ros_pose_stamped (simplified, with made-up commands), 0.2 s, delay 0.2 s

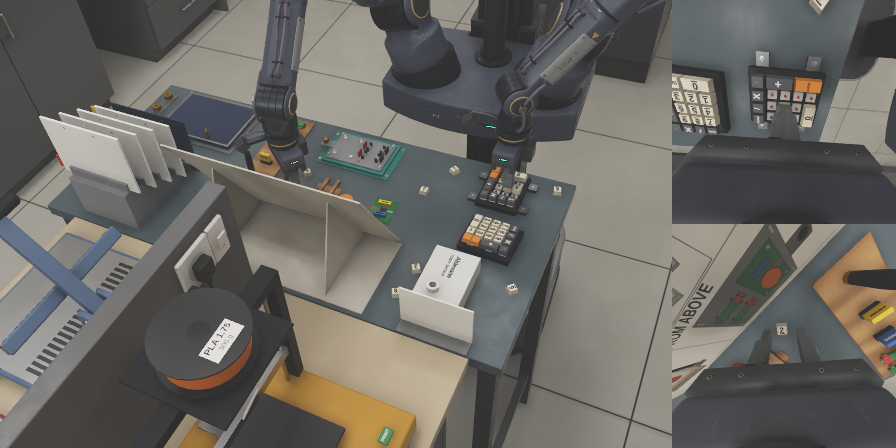R 485 -306 35, 0 0 -100, -68 -74 0, 36. L 347 137 43, 1 0 -100, -100 6 -1, 0. Camera 1436 345 1106, -59 -35 -73, -40 91 -11
right_pose: {position: {x: 0.4851, y: -0.3057, z: 0.0354}, orientation: {x: 0.932, y: -0.363, z: 0.001, w: 0.001}}
right_gripper: {position: 0.0358}
left_pose: {position: {x: 0.3470, y: 0.1370, z: 0.0433}, orientation: {x: -0.686, y: 0.728, z: 0.000, w: 0.004}}
left_gripper: {position: 0.0000}

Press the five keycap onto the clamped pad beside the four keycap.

right_pose: {position: {x: 0.4855, y: -0.3056, z: 0.0366}, orientation: {x: 0.932, y: -0.363, z: 0.001, w: 0.002}}
left_pose: {position: {x: 0.3898, y: 0.1186, z: 0.0691}, orientation: {x: -0.686, y: 0.728, z: -0.008, w: -0.012}}
left_gripper: {position: 0.0400}
